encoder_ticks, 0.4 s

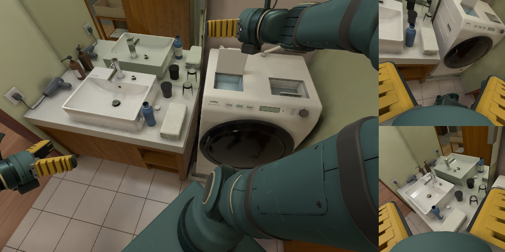R joints 59 -31 0 132 80 46 76, 338 -446 1230, 95 -9 -31, -14 -98 -14, 87. L joints 5 17 3 131 66 48 58, 440 47 1036, 14 -88 -45, -93 -27 26, 87. Torso joints 62. Camera 62 -50 1448, 41 -40 -82, -69 -72 0
2721,1691,2050,3555,2960,2577,2916,87,2102,2238,2077,3534,2795,2589,2713,87,62

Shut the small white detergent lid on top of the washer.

2726,1685,2055,3544,2948,2581,2937,87,2097,2226,2077,3532,2788,2592,2730,87,21
